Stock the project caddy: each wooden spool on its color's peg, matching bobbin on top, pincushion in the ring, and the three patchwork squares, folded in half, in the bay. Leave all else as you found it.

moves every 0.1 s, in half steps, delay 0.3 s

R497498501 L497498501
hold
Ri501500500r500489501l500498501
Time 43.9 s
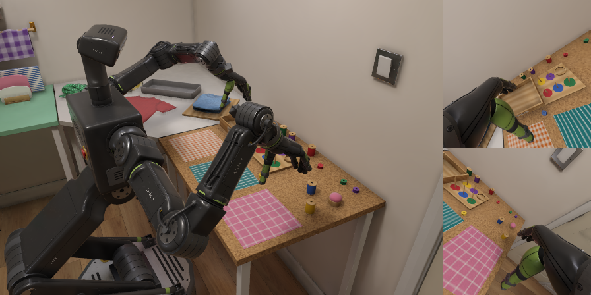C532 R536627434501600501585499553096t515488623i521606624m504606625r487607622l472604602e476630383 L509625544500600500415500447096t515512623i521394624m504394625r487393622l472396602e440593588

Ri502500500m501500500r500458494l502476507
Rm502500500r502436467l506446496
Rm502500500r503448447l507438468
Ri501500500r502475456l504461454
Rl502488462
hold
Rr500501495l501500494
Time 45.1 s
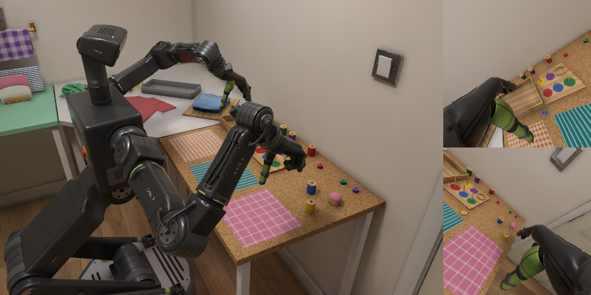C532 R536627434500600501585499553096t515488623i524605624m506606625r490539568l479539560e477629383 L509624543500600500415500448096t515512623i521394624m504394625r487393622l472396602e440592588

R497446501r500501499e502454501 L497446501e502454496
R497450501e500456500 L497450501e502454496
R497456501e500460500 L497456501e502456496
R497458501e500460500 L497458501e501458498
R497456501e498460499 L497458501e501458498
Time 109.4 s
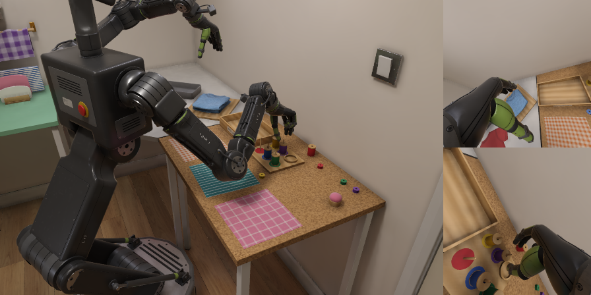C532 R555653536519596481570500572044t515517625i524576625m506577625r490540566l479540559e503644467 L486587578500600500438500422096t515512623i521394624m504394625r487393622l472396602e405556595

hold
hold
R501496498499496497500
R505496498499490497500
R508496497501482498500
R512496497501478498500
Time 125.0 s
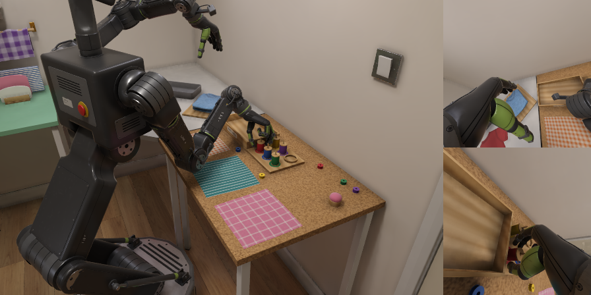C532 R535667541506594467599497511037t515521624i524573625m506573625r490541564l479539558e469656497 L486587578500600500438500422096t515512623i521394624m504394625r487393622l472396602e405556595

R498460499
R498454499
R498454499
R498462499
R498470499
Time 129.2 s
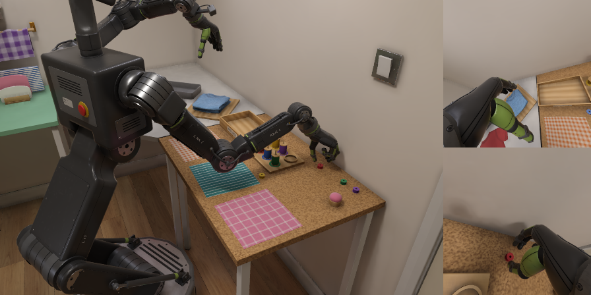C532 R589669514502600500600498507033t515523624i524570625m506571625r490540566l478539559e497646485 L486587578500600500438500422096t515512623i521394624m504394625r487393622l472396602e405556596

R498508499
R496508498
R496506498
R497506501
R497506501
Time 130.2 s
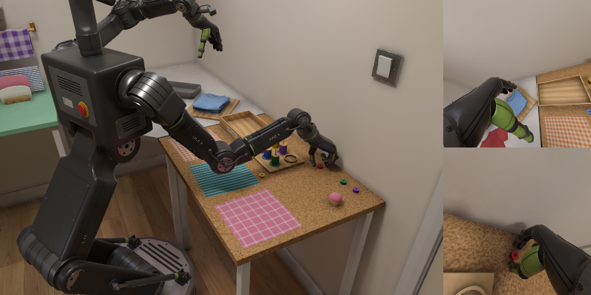C532 R589674514502600500600498507033t515523624i524570625m506571625r490540566l478539559e495647484 L486587578500600500438500422096t515512623i521394624m504394625r487393622l472396602e405556596

R498498499
R497498501
R497500501
hold
R498496499t500500501
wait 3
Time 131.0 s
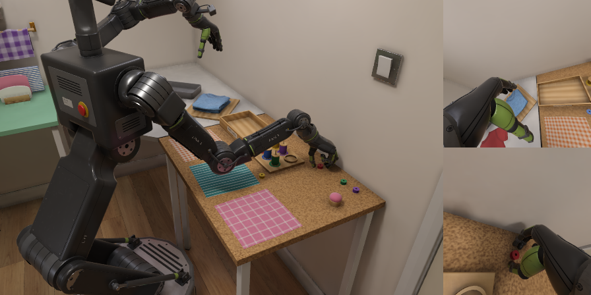C532 R589674514502600500600498507033t515523624i524570625m506571625r490540566l478539559e495647484 L486587578500600500438500422096t515512623i521394624m504394625r487393622l472396602e405556596

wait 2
Rt500506500i500497501m500495500
Ri500496500
Rt500507499i500495500m500495500
Rt500507499i500494500m500495500
Rm500495500
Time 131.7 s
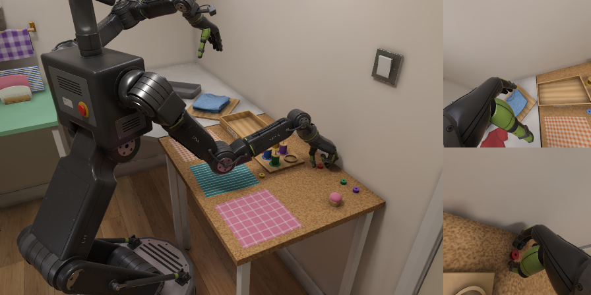C532 R589674514502600500600498506028t515525625i524568626m506568625r490540566l478539559e495647484 L486587578500600500438500422096t515512623i521394624m504394625r487393622l472396602e405556596

R498498499499500497500t500504500i500495500m500495500
Rt500504500i500494500m500495500
Rt500499500i500494500m500500499
Ri500494500
Rt500502499i500497499m500498499
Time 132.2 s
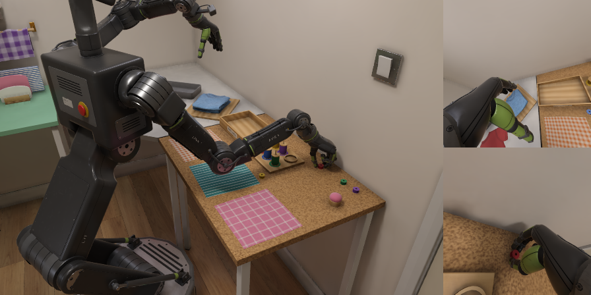C532 R589674514503600500600497507016t515530625i524561626m506562626r490540566l478539559e495648484 L486587578500600500438500422096t515512623i521394624m504394625r487393622l472396602e405556596

Rt500507499i499498499m500495500
Rt501510498i499498499m500495499r500500497l501500497
hold
Rm500496498r500500497
Rr500500497l501500497
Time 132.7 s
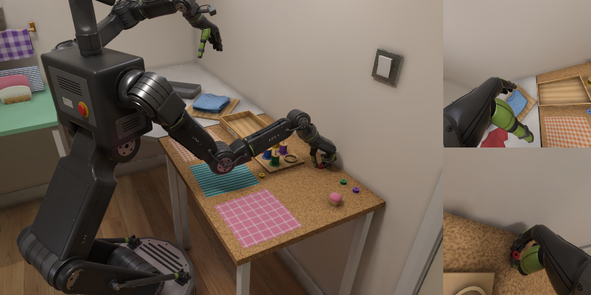C532 R589674514503600500600497507013t515531625i524557625m507561626r490540565l479539559e495648484 L486587578500600500438500422096t515512623i521394624m504394625r487393622l472396602e405556596

hold
Rm499495498r500500497
Rl500501498
hold
Rt500508498r500501498
hold
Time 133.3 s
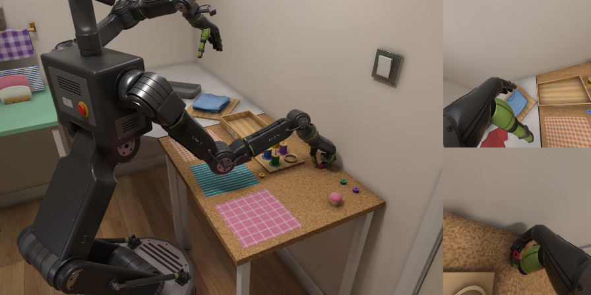C532 R589674514503600500600497507013t515531625i524557626m506561625r490540560l479539554e495648484 L486587578500600500438500422096t515512623i521394624m504394625r487393622l472396602e405556596

Rl500501499
Rr499501499
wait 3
R497482501
R496464500
R493446501500498500500
R486434502
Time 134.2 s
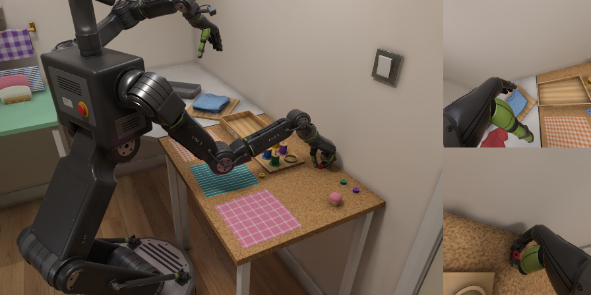C532 R589674514503600500600497507012t515531625i524557626m506561625r490541558l479541552e495648484 L486587578500600500438500422096t515512623i521394624m504394625r487393622l472396602e405556595

R468430512502496501500
R450434524502492501500
R435444532500490500500
R425454537500488500500
R419470540499486502500
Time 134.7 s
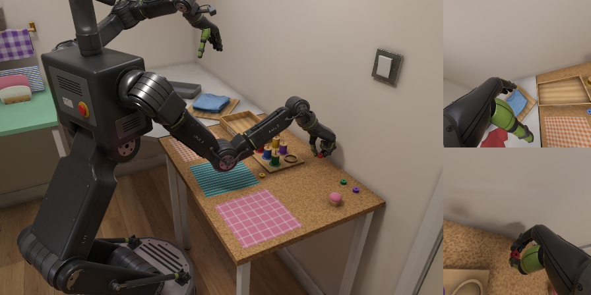C532 R584659516503600501600497509012t515531625i524557626m506561625r490541558l479541552e496646487 L486587578500600500438500422096t515512623i521394624m504394625r487393622l472396602e405556596

R417484540499486502500e472518499
R414496541500486500500e476522480
R411502542500486500500e481520470
R411506542499484502500e476518480
R414506541501484503500t499508498m500494498r500501500e478516486
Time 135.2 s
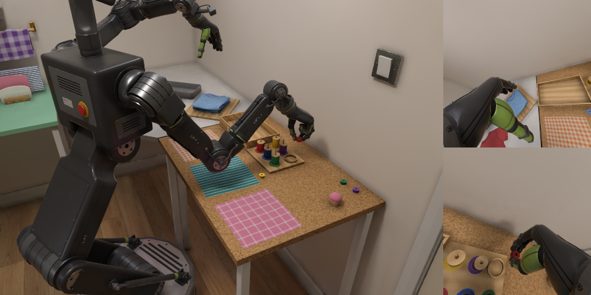C532 R563650526503600501598497521012t515531625i524557626m506561625r490541558l479541552e488651487 L486587578500600500438500422096t515512623i521394624m504394625r487393622l472396602e405556595

R419506539501486503500e483512484
R429506532499490502500e485510489
R447506525500494500500e491506490
R464508517e500504485
R481504509500498500500e505500489
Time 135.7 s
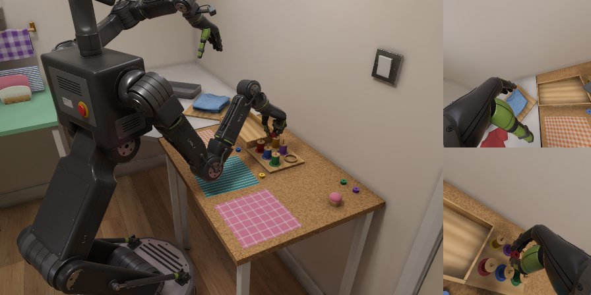C532 R541652537503600501594497534012t515531625i524557625m506561626r490542558l479541552e483655482 L486587578500600500438500422096t515512623i521394624m504394625r487393622l472396602e405556595

hold
R496498498
hold
hold
hold
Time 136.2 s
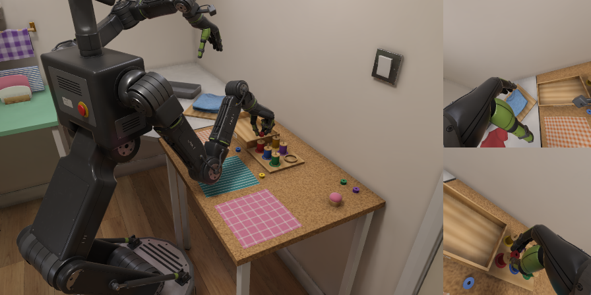C532 R535654540503600501593497536012t515531625i524557625m506561626r490542558l479541552e483656480 L486587578500600500438500422096t515512623i521394624m504394625r487393622l472396602e405556595

R497500501498500499500
R497504501495500498500
R497504501495500498500
R497500501
R497498501
R497502501
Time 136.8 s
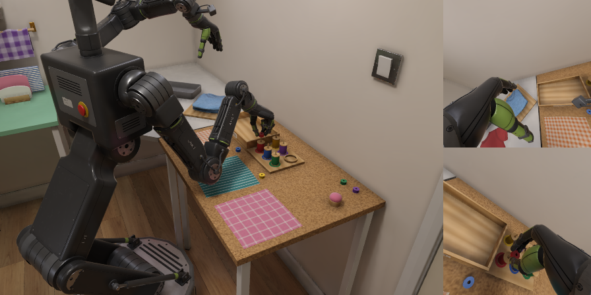C532 R535655540504600499593497536012t515531625i524557625m506561626r490542558l479541552e483656480 L486587578500600500438500422096t515512623i521394624m504394625r487393622l472396602e405556595

R498504499
R496506498
R496506498
R497504501
R497504501
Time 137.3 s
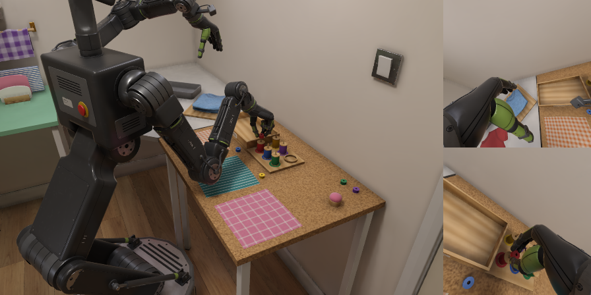C532 R535656540504600498593497536012t515531625i524557625m506561626r490542558l479541552e482656479 L486587578500600500438500422096t515512623i521394624m504394625r487393622l472396602e405556595

R498506499
R498506499
R498504499
R496504498
R496506498
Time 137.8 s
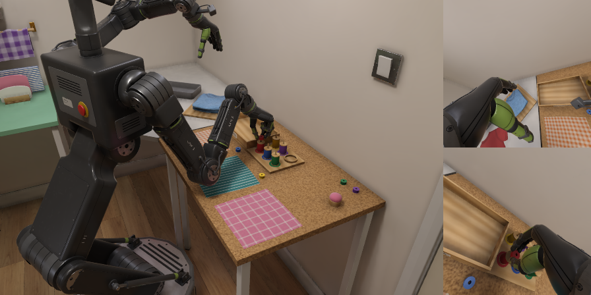C532 R535658540504600498593497536012t515531625i524557625m506561626r490542558l479541552e481657479 L486587578500600500438500422096t515512623i521394624m504394625r487393622l472396602e405556595

R498506499
R498504499
R498504499
R498504499
R498504499
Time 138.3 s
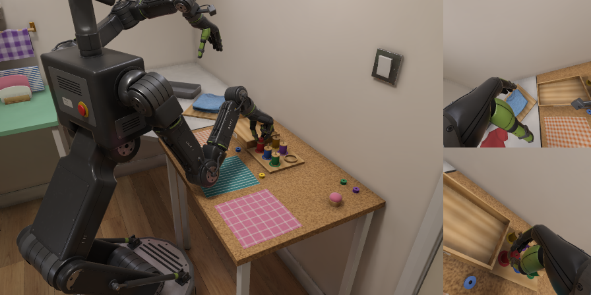C532 R535660540504600498593497536012t515531625i524557625m506561626r490542558l479541552e481657478 L486587578500600500438500422096t515512623i521394624m504394625r487393622l472396602e405556595

R498498499
hold
R498498499
hold
hold
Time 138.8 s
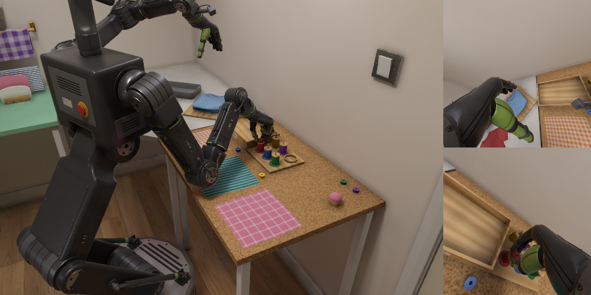C532 R535661540504600498593497536012t515531625i524557625m506561626r490542558l479541552e480657477 L485587578500600500438500422096t515512623i521394624m504394625r487393622l472396602e405556595

hold
Rt500504499i500499500m500496499
Rt500501500i500499500m500499500
Rt500498500i500502500m500502500
Rt500496500i500504500m500504500
Rt500492500i500512500m500508500r500500501l500500501
Rt500491500i500514500m500509500r500499504
Rt500495500i500510500l500498505
Rm500502500r500500504
Rt500501500r500501503l500500503
